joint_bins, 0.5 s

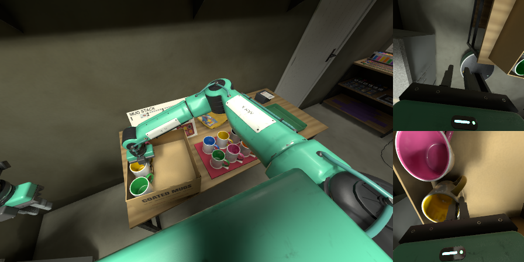R joints 86 4 -110 88 -94 69 88, 520 86 187, 0 1 -100, -5 -100 -1, 6. L joints -48 99 37 129 87 -77 45, 408 405 310, 0 0 -100, 1 -100 0, 26. Torso joints 808. Base. Head -22 48. Camera 129 -26 797, 62 -25 -74, -37 -93 0

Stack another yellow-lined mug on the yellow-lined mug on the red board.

153 135 148 144 150 151 131 1 128 128 128 128 128 128 128 59 128 128 128 128 128 128
